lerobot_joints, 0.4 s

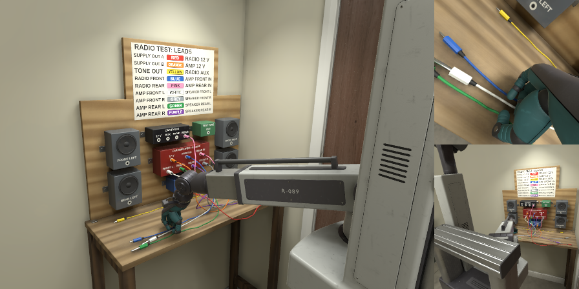R joints -28 79 87 -9 -53 21, 612 291 851, -17 -3 -99, 97 18 -17, 6, tips 18 30 104, 18 66 105, 6 36 87, -9 32 78, -18 32 70. Torso joints 679. Base. Camera -273 644 1419, 83 -50 -24, -51 -86 2
{"j1.pos": -27.8, "j2.pos": 78.7, "j3.pos": 87.3, "j4.pos": -9.2, "j5.pos": -52.8, "j6.pos": 21.0, "grip.pos": 7, "thumb_x.pos": 17.6, "thumb_y.pos": 29.7, "thumb_z.pos": 104.2, "index_x.pos": 18.1, "index_y.pos": 65.6, "index_z.pos": 104.7, "middle_x.pos": 6.1, "middle_y.pos": 36.3, "middle_z.pos": 86.9, "ring_x.pos": -8.7, "ring_y.pos": 31.7, "ring_z.pos": 78.2, "little_x.pos": -18.4, "little_y.pos": 32.3, "little_z.pos": 70.2, "t1.pos": 679.0, "forward.pos": 0.0, "left.pos": 0.0, "turn_left.pos": 0.0}

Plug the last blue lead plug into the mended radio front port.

{"j1.pos": -27.8, "j2.pos": 78.6, "j3.pos": 85.6, "j4.pos": -9.2, "j5.pos": -53.0, "j6.pos": 21.1, "grip.pos": 7, "thumb_x.pos": 16.9, "thumb_y.pos": 30.4, "thumb_z.pos": 104.3, "index_x.pos": 18.0, "index_y.pos": 65.3, "index_z.pos": 105.2, "middle_x.pos": 6.1, "middle_y.pos": 36.4, "middle_z.pos": 87.2, "ring_x.pos": -8.7, "ring_y.pos": 31.6, "ring_z.pos": 77.8, "little_x.pos": -17.7, "little_y.pos": 32.1, "little_z.pos": 70.3, "t1.pos": 678.8, "forward.pos": 0.1, "left.pos": 0.0, "turn_left.pos": 0.0}
